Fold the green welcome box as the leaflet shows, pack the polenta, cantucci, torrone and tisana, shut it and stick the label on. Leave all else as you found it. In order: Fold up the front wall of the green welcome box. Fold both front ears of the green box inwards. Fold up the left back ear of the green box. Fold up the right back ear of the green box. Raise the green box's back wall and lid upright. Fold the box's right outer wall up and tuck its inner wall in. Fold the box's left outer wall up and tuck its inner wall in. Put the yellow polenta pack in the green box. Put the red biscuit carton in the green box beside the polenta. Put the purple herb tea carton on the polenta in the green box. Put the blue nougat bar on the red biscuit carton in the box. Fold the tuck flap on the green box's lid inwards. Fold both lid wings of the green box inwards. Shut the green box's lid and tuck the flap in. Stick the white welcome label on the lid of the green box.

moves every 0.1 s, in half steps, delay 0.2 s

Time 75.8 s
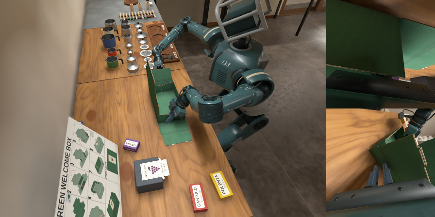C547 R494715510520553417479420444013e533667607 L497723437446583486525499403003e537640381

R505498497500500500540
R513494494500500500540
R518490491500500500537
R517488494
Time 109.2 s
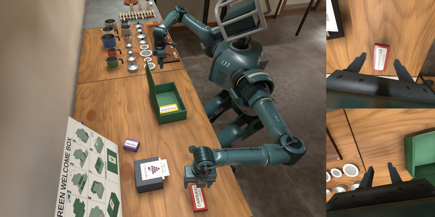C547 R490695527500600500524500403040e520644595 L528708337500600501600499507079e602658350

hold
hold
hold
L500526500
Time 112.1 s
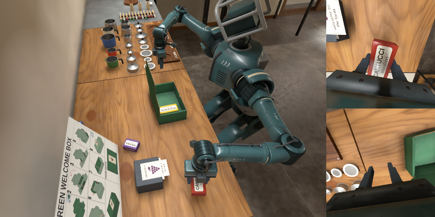C547 R490695527500600500524500403040e520644595 L527700343500600500600500496054e601658350

L479498609502548499500e465482502
L478500607503548501500e463476503
L478498607501548502500
L479498609500548500500
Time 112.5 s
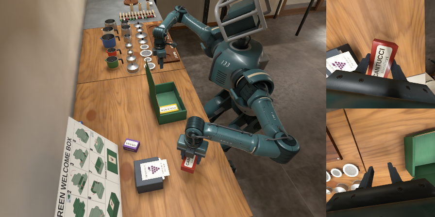C547 R490695527500600500524500403040e520644595 L523699363501600500594499466054e595655350

L479498609502548499500
L478498607502548499500
L478498607500546500500
L476498608500542500500e420468529
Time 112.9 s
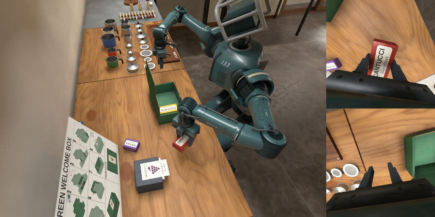C547 R490695527500600500524500403040e520644595 L517698390500600500572500431054e583650352

L477498606502536499500e420470536
L474498605503530501500e417476544
L472500606503522501500e413478555
L472500606500516500500e416478560
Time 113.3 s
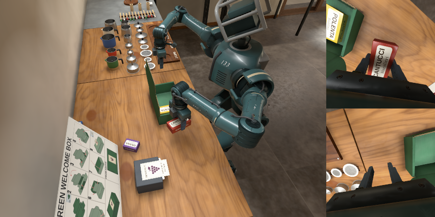C547 R490695527500600500524500403040e520644595 L512698413501600500548499412054e565644358

L472498606500512500500e418482568
L471498604500510500500e423484574
L471500606501508502500e429488578
L471500606503510501500e435492584
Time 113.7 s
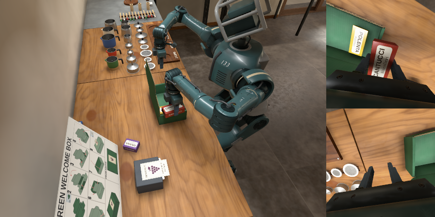C547 R490695527500600500524500403040e520644595 L505698436501600499538499407054e547639371

L471500606502510499500e441494588
L470500605500510500500
L471506604501510502500
L473516598501508502500
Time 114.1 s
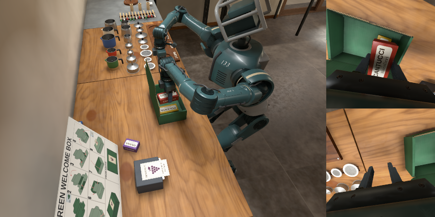C547 R490695527500600500524500403040e520644595 L499698457501600500532500405054e532637390

L479542578501506502500
L487578540501504502500e479536539
L495594512e487542513
L498588501e490542503
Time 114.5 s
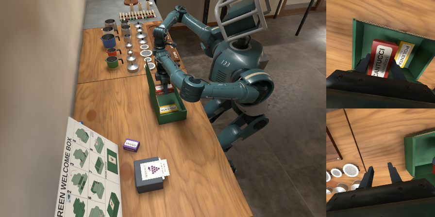C547 R490695528500600500524500403040e520644595 L494705478501600500525500403054e523640409

L500566500e494532501
L501544497
L501524497
hold
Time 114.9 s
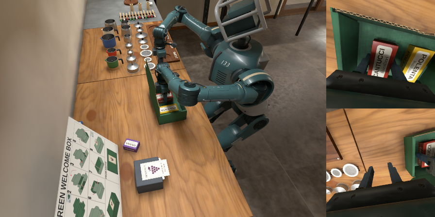C547 R490695527500600500524500403040e520644595 L493722479500600500525500403054e520649411

L500502500
hold
hold
L500500500
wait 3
L500500500500500500520
hold
hold
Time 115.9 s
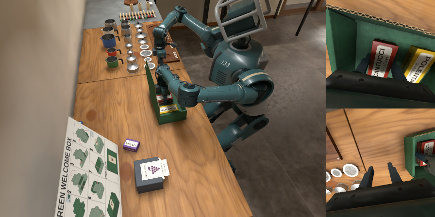C547 R490695527500600500524500403040e520644595 L493723479500600500525500403054e520650411

hold
L500486500
L500450500
L500418500
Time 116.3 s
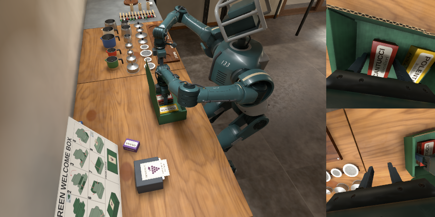C547 R490695527500600500524500403040e520644595 L493724479500600500525500403074e520650411

L499400498
L504404485500502500500e518448482
L514428453500506500500
L526456422500508500500
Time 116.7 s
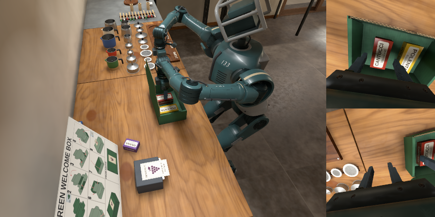C547 R490695527500600500524500403040e520644595 L493708479500600500525500403074e522643410

L531480406499510503500
L533496401499510503500
L534502398499510503500e555502405
L534502398501510502500e564502410
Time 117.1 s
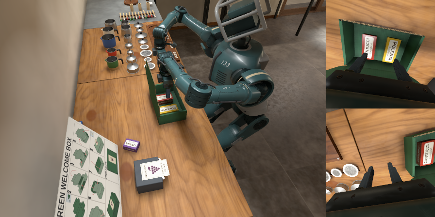C547 R490695527500600500524500403040e520644595 L498697464499600500520501402074e529637396

L534500398499510503500
L534500398498510501500
L534500398498510501500
L533500396499512503500
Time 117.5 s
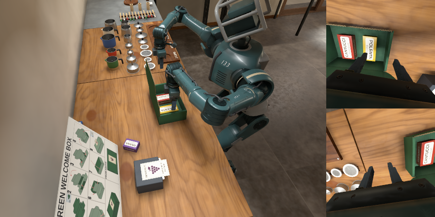C547 R490695527500600500524500403040e520644595 L505697445497600501513501401074e543638375

L534500398499512503500
L532500399499510503500e597524447
L525502398499510503500e597524456
L504504404499512503500
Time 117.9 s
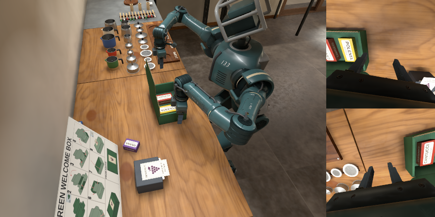C547 R490695527500600500524500403040e520644595 L513697420494600501503501400074e562644360

R500500500 L462512423499514503500
L424516451499514503500
L403518479499514503500
L394518497499512503500e423490530
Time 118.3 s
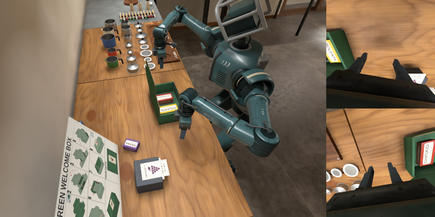C547 R490695527500600500524500403040e520644595 L513698400492600502494501400074e577649353

L388518504500510504500
L387516507500510504500
L388518509500512504500
L388518509498512505500
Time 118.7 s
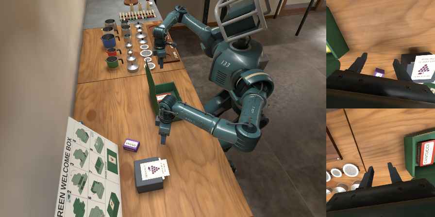C547 R490695527500600500524500403040e520644595 L495702396491600503486501401074e562649359

L390518508498510505500e420508560
L394516508500510504500e426506566
L408516508500508504500
L428512507500506504500
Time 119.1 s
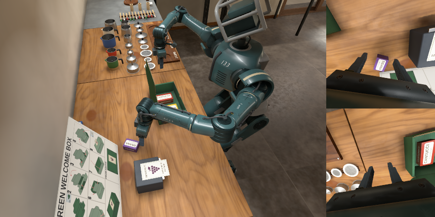C547 R490695527500600500524500403040e520644595 L468706397489599503477500403074e545650370

L463506507
L487500506
hold
hold
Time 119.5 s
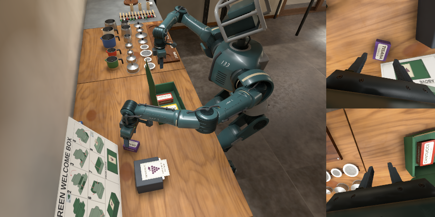C547 R489695527500600500524500403040e520644595 L454709398487599504472500404074e534653380

hold
L498526501500502500500
L496550502
L498560501
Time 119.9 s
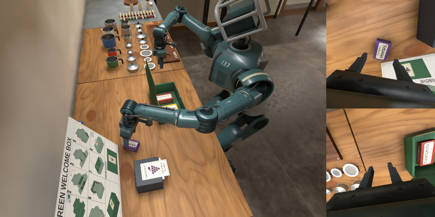C547 R490695527500600500524500403040e520644595 L454709398487599504473500404074e534653381

L498554501
L500542500
L500532500
L500516500
